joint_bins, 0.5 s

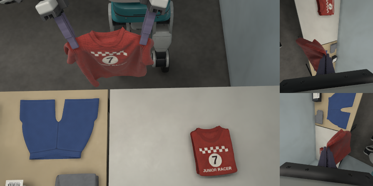R joints 116 62 -59 110 106 -99 -35, 428 -239 479, 56 31 -77, -82 7 -57, 3. L joints 131 24 -77 104 101 -87 -2, 422 -6 479, 57 -28 -77, 82 11 56, 3. Torso joints 343. Base. Camera 847 -26 1246, -29 0 -96, 3 100 -1

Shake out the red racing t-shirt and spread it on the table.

128 127 128 128 128 128 129 2 128 128 128 128 128 128 128 1 128 127 128 125
